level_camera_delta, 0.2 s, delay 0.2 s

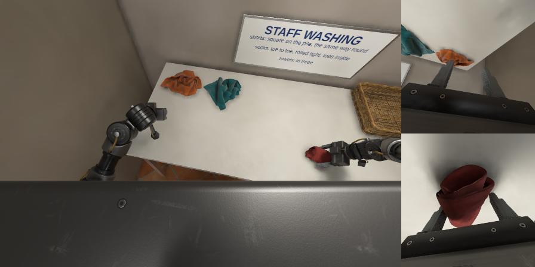R 634 786 264, -33 93 17, -34 5 -94, 85. L -198 592 415, 0 77 64, -100 0 0, 60. Base. Head 0 63. Camera 818, 0 89 45, 100 0 0

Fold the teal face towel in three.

R513460494500500500503 L500500500 B500500500 E499500
